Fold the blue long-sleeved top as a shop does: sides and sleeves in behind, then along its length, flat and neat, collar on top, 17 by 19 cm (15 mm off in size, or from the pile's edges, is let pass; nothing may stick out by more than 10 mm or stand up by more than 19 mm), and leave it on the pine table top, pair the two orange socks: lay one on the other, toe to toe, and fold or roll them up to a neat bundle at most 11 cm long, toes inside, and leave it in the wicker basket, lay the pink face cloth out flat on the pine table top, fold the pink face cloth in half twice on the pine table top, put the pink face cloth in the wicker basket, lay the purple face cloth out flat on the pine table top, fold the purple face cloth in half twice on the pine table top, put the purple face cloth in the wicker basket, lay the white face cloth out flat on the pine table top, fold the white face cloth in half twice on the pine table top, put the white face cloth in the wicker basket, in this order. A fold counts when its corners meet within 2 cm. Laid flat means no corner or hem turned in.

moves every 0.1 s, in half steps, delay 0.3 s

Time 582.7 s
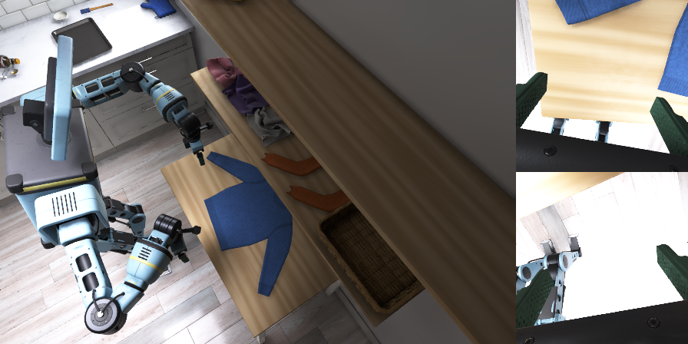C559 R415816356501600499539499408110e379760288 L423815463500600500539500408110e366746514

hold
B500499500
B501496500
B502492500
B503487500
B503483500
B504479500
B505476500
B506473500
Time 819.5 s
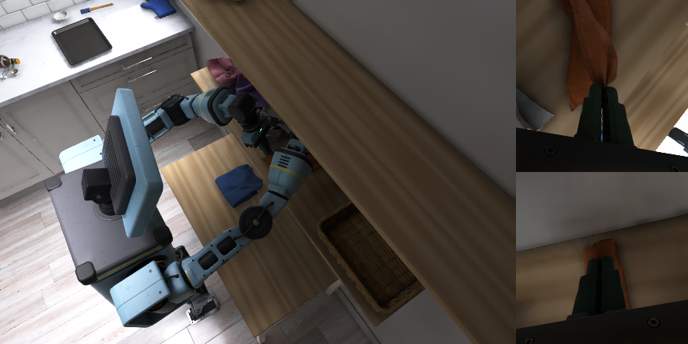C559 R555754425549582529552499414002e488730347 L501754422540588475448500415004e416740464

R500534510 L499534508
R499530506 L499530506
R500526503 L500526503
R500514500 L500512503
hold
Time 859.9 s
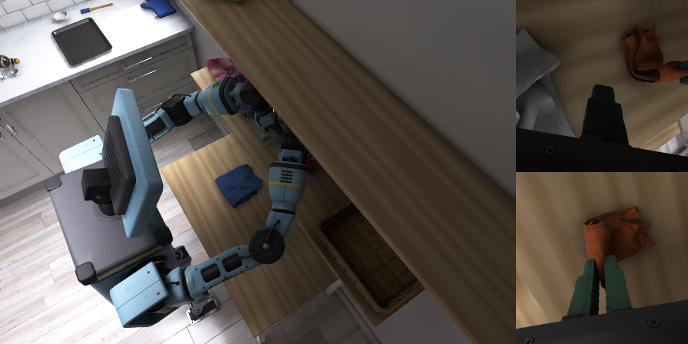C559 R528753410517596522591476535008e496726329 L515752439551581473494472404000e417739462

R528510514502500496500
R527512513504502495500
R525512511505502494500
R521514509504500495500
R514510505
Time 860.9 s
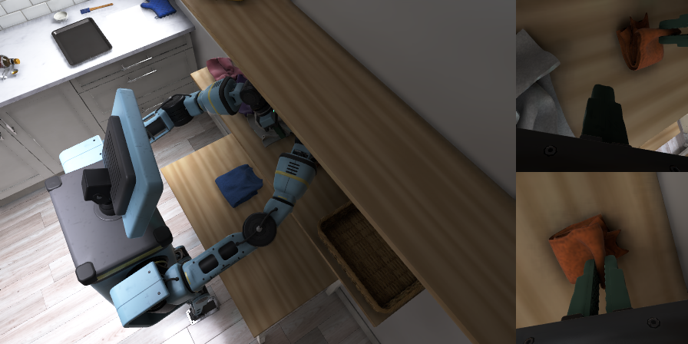C559 R541758416521595524590471534008e492728340 L515752439551581473494472404000e417739462

R517496510502500496500
R515498511504500495500 L500500500
R516502508504500495500
R514504509504500495500
R515506511502500493500
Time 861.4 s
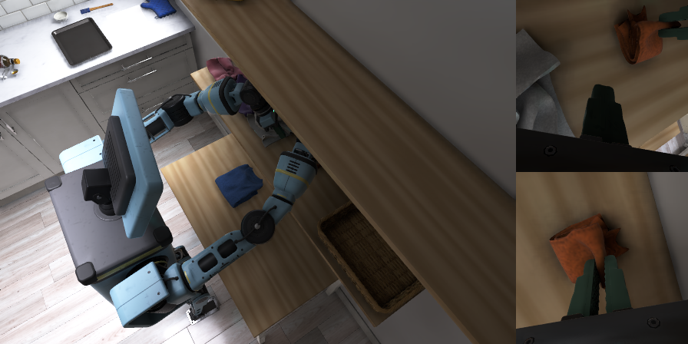C559 R544757418523594525589469534008e490727342 L515752439551581473494472404000e417739462

R514506512502500493500
R508504507
hold
R502500499
hold
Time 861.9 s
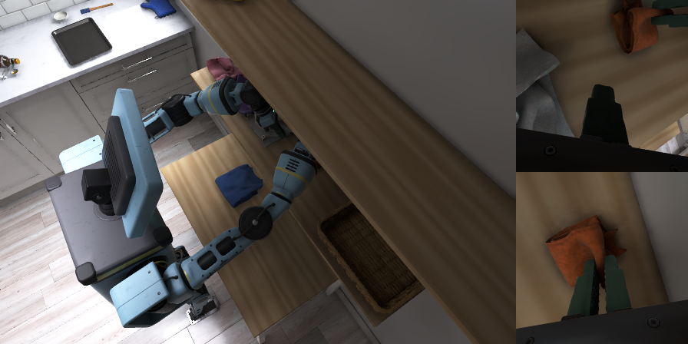C559 R548758420528592528587464533008e489728345 L515752439551581473494472404000e417739462

hold
hold
R480494490501500504500
R461488477503500508500e534498438
R455488469504500509500e535498432 L500500497499498498500
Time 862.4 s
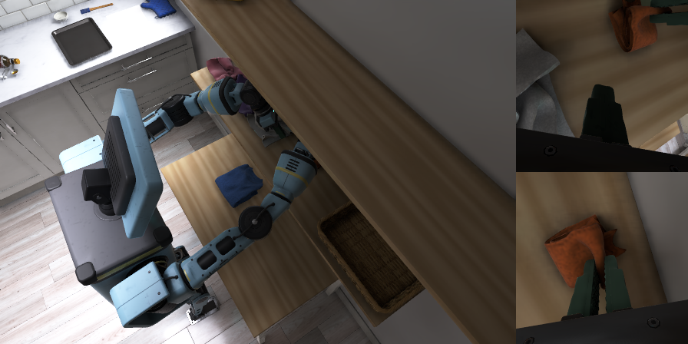C559 R548759421528592528587463533008e489728345 L515752439551581473494472404000e417739462

R452490468504500512500e528502440 L505500496496496498500
R452496471504500512500 L516504495489492498500
R450494472504500509500 L530504490482486496500
R452494471504500509500 L542508487479482495500
R453496470505498511500 L547512483479482495500
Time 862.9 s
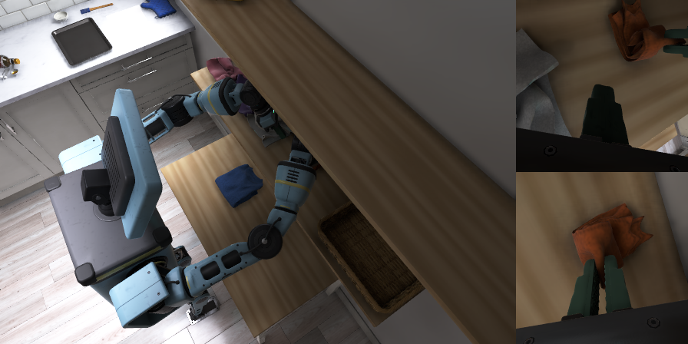C559 R538756414521593531590469532008e496728332 L516752438553580472496469405000e417739462

R456500473506498508500 L543512481478486494500
R460502475506498505500 L537512483478488494500
R461504477506498505500 L534514485479486495500
R464506477506498505500 L532514486480488497500
R478504487505500504500 L520508490488494497500
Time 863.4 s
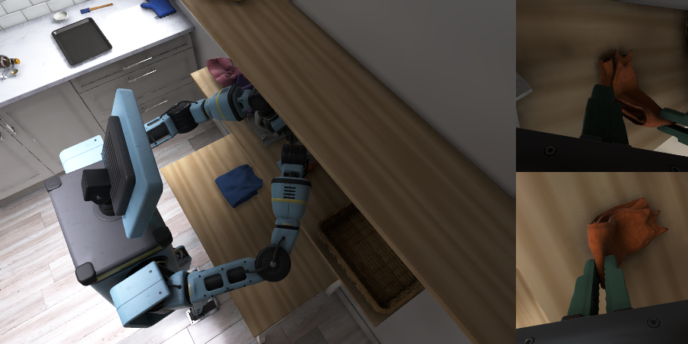C559 R525755407515592536591473531008e501731318 L527754434560571465507451413000e421743457

L508502497
hold
hold
R500500500
hold
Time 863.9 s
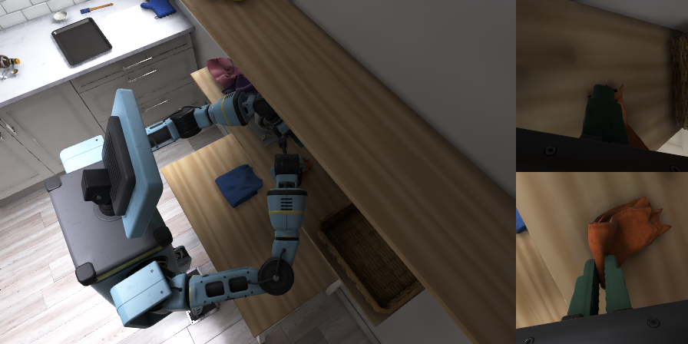C559 R519756403512591540592475530008e502734310 L533757432565565461512441420000e424746453

R498500497501498502500 L504502495
R486500491504496505500e501500482 L513504483
R478500484505496506500 L523508474498500501500
R480498483506496505500 L525508470
R485500486505496506500 L522512472500500503500
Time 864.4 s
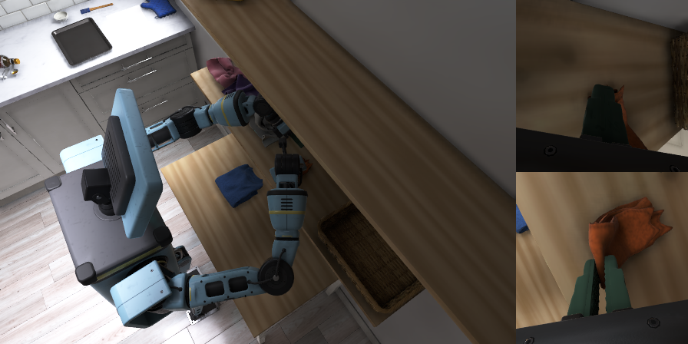C559 R518756403511591541592475531008e502735310 L533757431565565461512441420000e424746453

R492500496504496505500 L518516477
R498498501502498503500 L515518479
R501498502 L510520480
R504496502 L510520480
R505496504 L507520482
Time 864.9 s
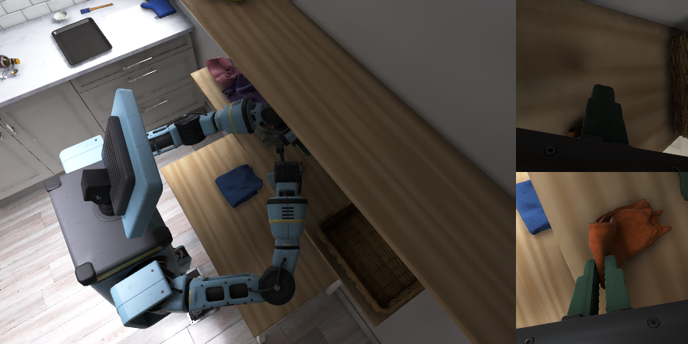C559 R514756399505589545592478533008e503736304 L539760424563566460513440421000e429744444

R509494506 L505520486
R515494511 L503520490
R517494513 L501516492
R509496509
hold
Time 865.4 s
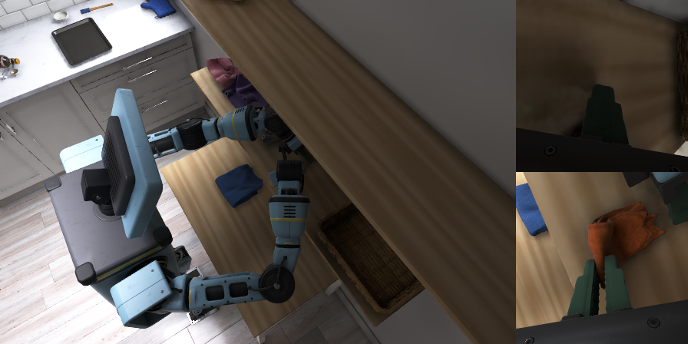C559 R516755401504589545592479533008e503736305 L541766419563566460513440421000e431746440

hold
hold
R511498505 L493500498e493502518
R521496512 L488502494
R523496515 L485502493
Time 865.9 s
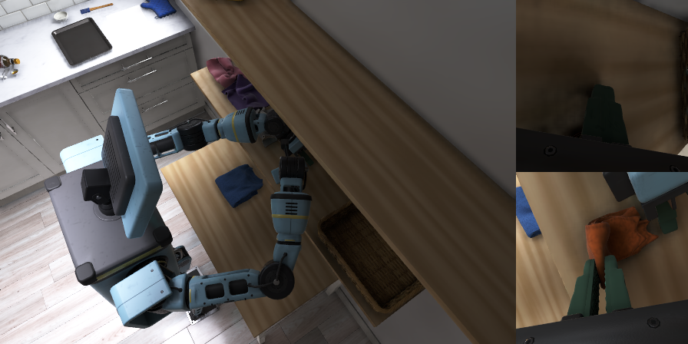C559 R518754402504589545592479533008e503735308 L541767418564566460513440421000e431747440

R521496515 L484500492
R522498513 L486500491
R522500513 L486500491500500500500
R521502512 L486500491
R519502513 L486502491
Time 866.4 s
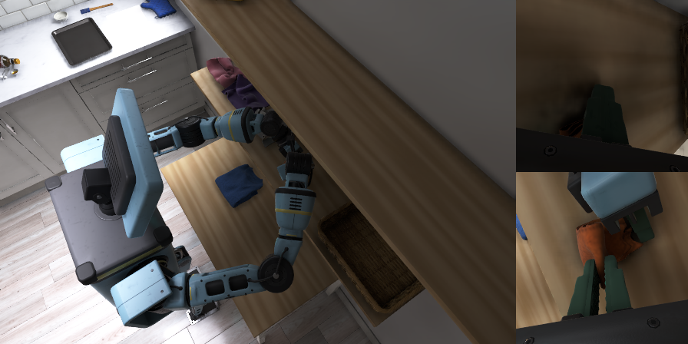C559 R523753405504589545592479533008e502735311 L538767417564566460513440421000e428749445

R521502515 L486502491
R519504513 L487502492
L492502496
R504500502
hold
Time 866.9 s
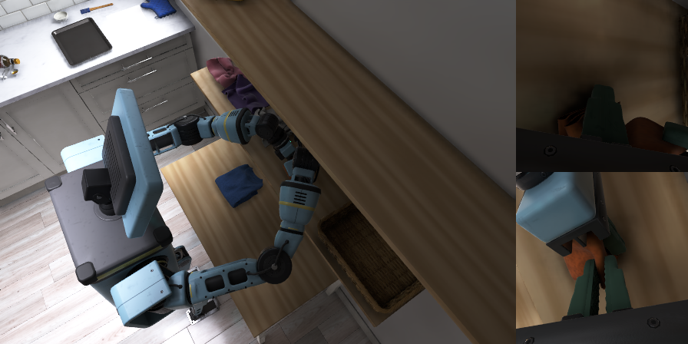C559 R529754409504589545592479533008e501734317 L534767414564566461513440421000e426752449

hold
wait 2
R504512505 L504500502
R507524510 L510500510
R509526509 L517500520
R509520509 L520498525
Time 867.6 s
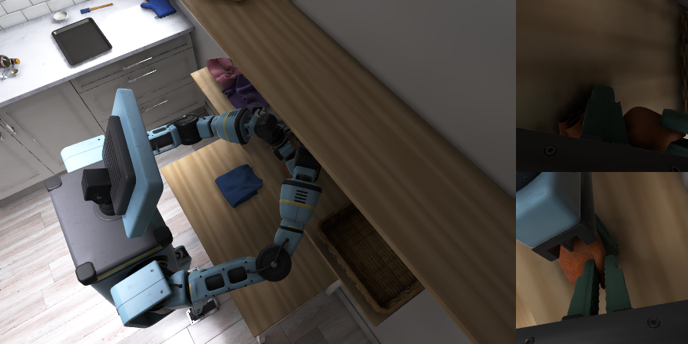C559 R530754410504589545592479533008e501734319 L534767414564566461513440421000e425752450

R506516508 L516496525
R502516506499500498500 L513494528
R502516503494500495500e498494507 L503486535
R502516503489500491500 L493478538
R499514506486500491500 L484468546
